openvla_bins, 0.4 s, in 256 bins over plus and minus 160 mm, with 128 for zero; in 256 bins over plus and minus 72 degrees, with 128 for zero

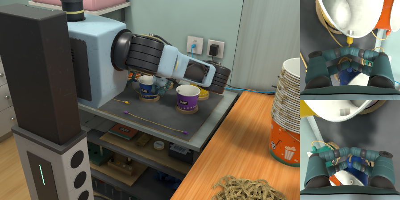R 65 -51 1377, 16 51 85, -50 78 -38, 0, tips 19 -7 108, 19 7 108, -19 12 109, -19 -12 109. L -99 -100 1440, 18 49 85, 49 -80 35, 0, tips 19 4 109, 19 -7 111, -19 -7 110, -19 7 110. Base. Camera 707, 1 -87 -50

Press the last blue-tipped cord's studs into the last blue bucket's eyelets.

128 128 128 128 128 128 0 128 128 128 128 128 128 128 128 128 128 128 128 133 125 134 128 128 128 0 128 128 128 128 128 128 128 128 128 128 128 128 128 128 128
